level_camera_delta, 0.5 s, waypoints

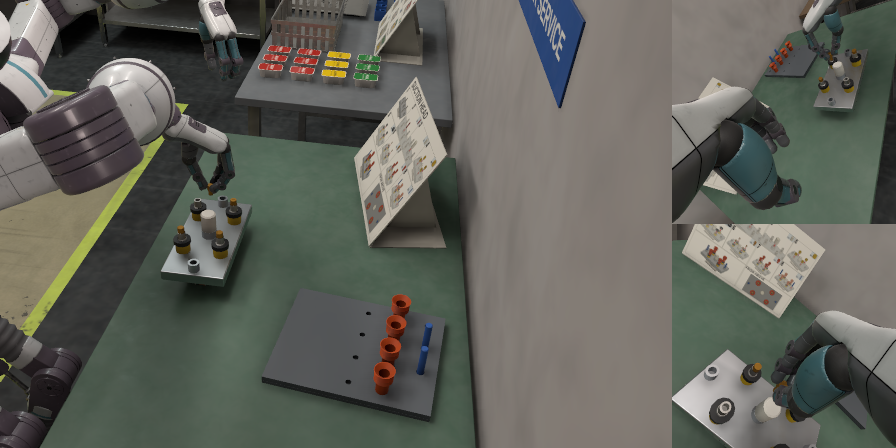R -229 780 1195, 1 100 0, 100 -1 8, 3, tips 21 46 153, 34 68 155, 9 70 154. L -256 678 1570, 0 100 0, -62 0 78, 50, tips 21 -23 153, 30 -93 155, 6 -94 154. Base. Camera 981, 4 59 81, 100 -6 0

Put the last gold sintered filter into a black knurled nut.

R461519548500512501497t501511497i499494498m500494498 L500500500500500500499t500500500i500500500m500500500 B500500500
